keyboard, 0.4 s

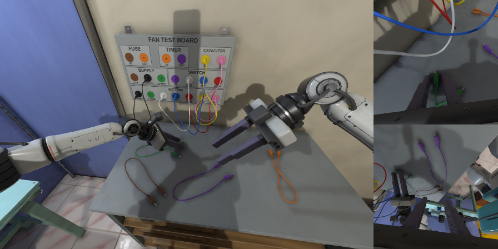R 93 308 247, -71 71 -6, 9 0 -100, 49. L -37 487 442, 62 71 34, 49 0 -87, 33. Base. Head 0 40. Camera 503, 0 64 77, 100 0 0

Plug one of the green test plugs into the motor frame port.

L> x33
